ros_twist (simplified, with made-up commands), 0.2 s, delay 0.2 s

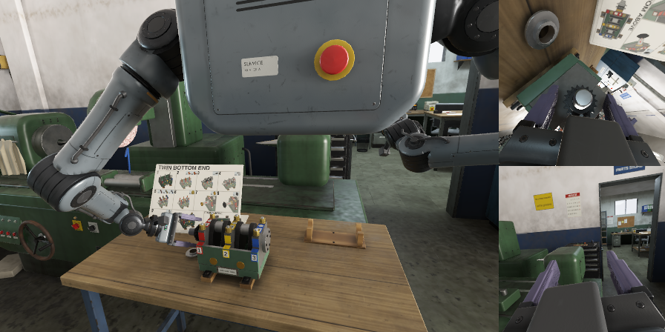R 535 -207 1276, 97 16 19, 14 -98 10, 80. L 257 380 913, 58 -70 -41, 57 -1 82, 76. Base. Camera -452 -54 1370, 92 29 -28, 29 -96 -5

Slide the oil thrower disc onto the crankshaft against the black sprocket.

right_twist: {linear: {x: 0.000, y: 0.000, z: 0.000}, angular: {x: 0.00, y: 0.00, z: 0.00}}
right_gripper: {position: 0.080}
left_twist: {linear: {x: -0.055, y: 0.044, z: 0.021}, angular: {x: 0.46, y: -0.39, z: -0.27}}
left_gripper: {position: 0.076}
cmd_vel: {linear: {x: 0.000, y: 0.000}, angular: {z: 0.00}}
